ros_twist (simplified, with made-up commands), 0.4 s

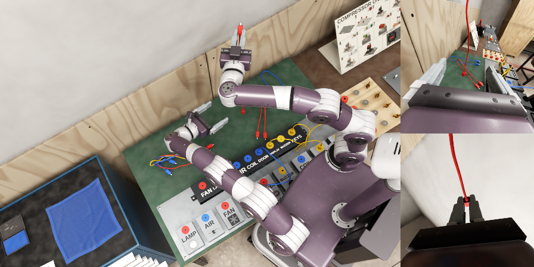R 543 -187 626, 49 -87 0, 87 49 0, 15. L 556 -43 269, -17 -96 -21, -98 18 1, 94. Base. Camera 85 398 1554, 33 -23 -91, -76 -64 -12

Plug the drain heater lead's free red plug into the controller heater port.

right_twist: {linear: {x: 0.000, y: 0.000, z: 0.000}, angular: {x: 0.00, y: 0.00, z: 0.00}}
right_gripper: {position: 0.000}
left_twist: {linear: {x: -0.028, y: -0.109, z: -0.147}, angular: {x: 0.11, y: -0.02, z: -0.01}}
left_gripper: {position: 0.094}
cmd_vel: {linear: {x: 0.000, y: 0.000}, angular: {z: 0.000}}
